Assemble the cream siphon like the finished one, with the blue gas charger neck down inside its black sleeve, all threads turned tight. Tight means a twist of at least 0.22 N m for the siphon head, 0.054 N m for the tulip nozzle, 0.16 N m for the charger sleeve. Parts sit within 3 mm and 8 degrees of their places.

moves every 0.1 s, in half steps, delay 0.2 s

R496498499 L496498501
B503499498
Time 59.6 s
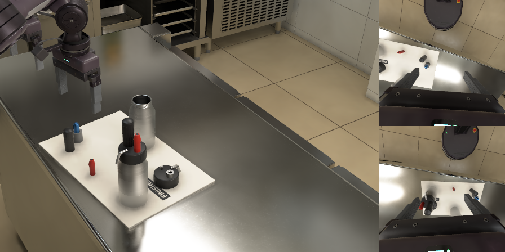C534 R440672532500600500425500566110e421591459 L392683599500600500425500566110e318602607

B510497495
B520493490
R504502503 B530490485
B537488481
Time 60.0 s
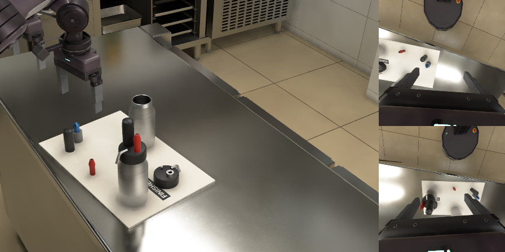C534 R443671532500600500426500567110e425591460 L396682599501600500426500567110e324602609

B541486479
B542485478
L493496493 B540486479
B535488481
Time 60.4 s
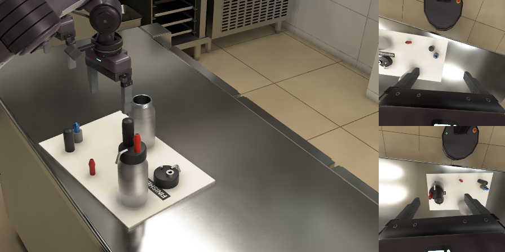C534 R463672534499600500430500572110e438591462 L420683604500600500430500572110e346602617

B529490484
B520493489
L492498501 B511497494
hold
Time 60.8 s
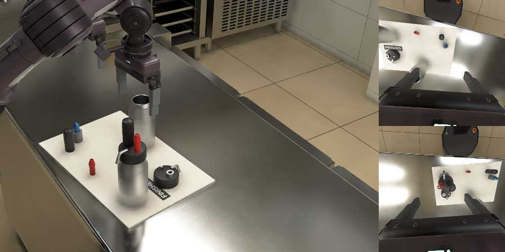C534 R477672533499600500434500575110e447591462 L437683605500600500434500575110e364602623

hold
hold
hold
hold
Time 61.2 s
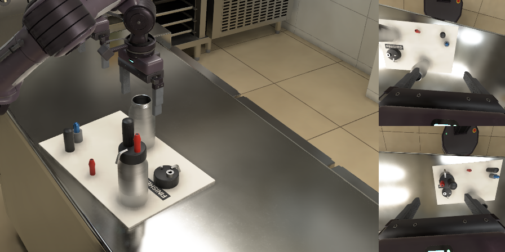C534 R475671533500600500434500575110e448591463 L436682605500600500434500575110e364602623

hold
hold
hold
hold
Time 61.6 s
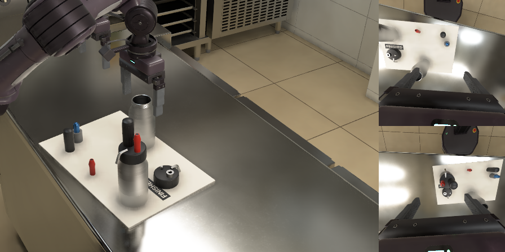C534 R477672533500600500434500575110e448591463 L437683605500600500434500575110e365602623

R496498499
R501498496
R507498493502500500500
R513496488502498498500
